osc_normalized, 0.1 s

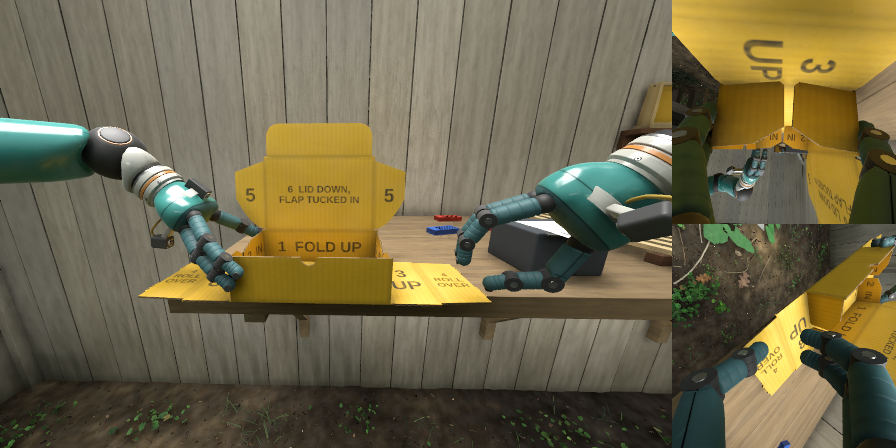R 457 -160 57, 29 64 -71, 19 69 70, 30, tips 0 -24 145, 12 24 147, -12 24 147. L 515 157 44, 2 -77 -64, 100 2 0, 126, tips 0 77 144, 12 -70 148, -12 -72 147. Base. Head 3 14. Camera 193 5 173, 97 5 -24, 5 -100 0

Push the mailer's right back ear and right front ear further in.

[-0.013, -0.016, -0.084, 0.000, 0.000, 0.000, 0.52, 0.000, 0.000, 0.000, 0.000, 0.000, 0.000, 0.000, 0.000, 0.000, -0.011, 0.005, 0.000, 0.000, 0.000, 0.000, -0.85, 0.000, 0.000, 0.000, 0.000, 0.000, 0.000, 0.000, 0.000, 0.000, 0.000, 0.000, 0.000, 0.000, 0.000]
